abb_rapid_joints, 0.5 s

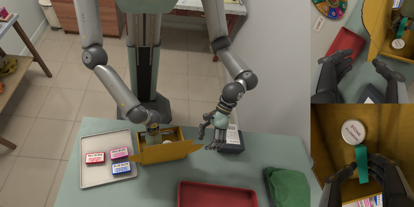R joints 45 2 -62 48 -52 -46 98, 589 17 51, 19 8 -98, 98 7 19, 22, tips 0 -22 145, 23 18 147, 0 18 147, -23 18 147. L joints 16 22 0 92 -65 -43 86, 636 230 222, 56 -36 -75, -83 -33 -46, 49, tips 0 34 145, 23 -32 147, 0 -32 147, -23 -32 147. Torso joints 922. Base. Camera 883 -53 942, -53 9 -84, 9 99 6
T_ROB_R: MoveAbsJ [45.4,1.9,-62.3,47.7,-51.9,-45.9,98.4], vmax, fine, tool0;
T_ROB_R: g_MoveTo 21.8;
T_ROB_R: Set_thumb [0.0,-21.5,145.1];
T_ROB_R: Set_index [23.0,17.9,146.8];
T_ROB_R: Set_middle [0.0,17.9,146.8];
T_ROB_R: Set_ring [-23.0,18.0,146.7];
T_ROB_L: MoveAbsJ [15.8,22.4,0.3,92.0,-65.2,-43.1,86.5], vmax, fine, tool0;
T_ROB_L: g_MoveTo 49.0;
T_ROB_L: Set_thumb [0.0,34.4,145.1];
T_ROB_L: Set_index [23.0,-31.9,146.7];
T_ROB_L: Set_middle [0.0,-32.3,147.2];
T_ROB_L: Set_ring [-23.0,-32.4,146.8];
Set_torso [922.4];
Set_base [0.0,0.0,0.0];

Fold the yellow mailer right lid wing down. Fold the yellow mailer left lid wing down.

T_ROB_R: MoveAbsJ [45.5,7.2,-55.6,65.4,-70.4,-52.9,114.1], vmax, fine, tool0;
T_ROB_R: g_MoveTo 39.5;
T_ROB_R: Set_thumb [0.0,-28.9,145.1];
T_ROB_R: Set_index [23.0,27.7,146.9];
T_ROB_R: Set_middle [0.0,27.8,146.9];
T_ROB_R: Set_ring [-23.0,26.9,146.7];
T_ROB_L: MoveAbsJ [15.8,22.4,0.3,92.1,-65.3,-43.2,86.6], vmax, fine, tool0;
T_ROB_L: g_MoveTo 39.8;
T_ROB_L: Set_thumb [0.0,28.0,143.7];
T_ROB_L: Set_index [23.0,-28.2,146.2];
T_ROB_L: Set_middle [0.0,-26.9,146.5];
T_ROB_L: Set_ring [-23.0,-28.7,146.3];
